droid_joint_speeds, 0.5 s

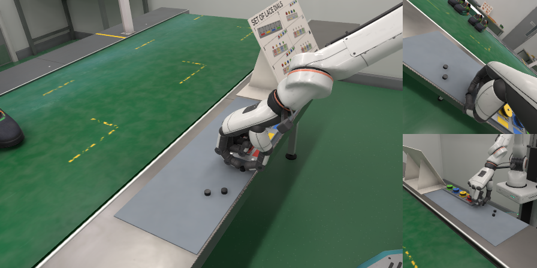R joints -31 7 116 -34 27 32, 571 282 4, 0 0 -100, 97 23 0, 0, tips 24 50 155, 26 79 158, 9 62 105, -14 57 94, -30 55 85. Torso joints 312. Camera 183 839 551, 57 -61 -55, -76 -65 -6

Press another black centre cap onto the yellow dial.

[0.01, -0.05, -0.04, 0.08, 0.09, -0.14, 1.00, 0.000, 0.005, 0.000, 0.000, -0.005, -0.001, 0.000, 0.000, -0.016, 0.000, -0.001, -0.013, 0.001, 0.002, -0.014, 0.000]
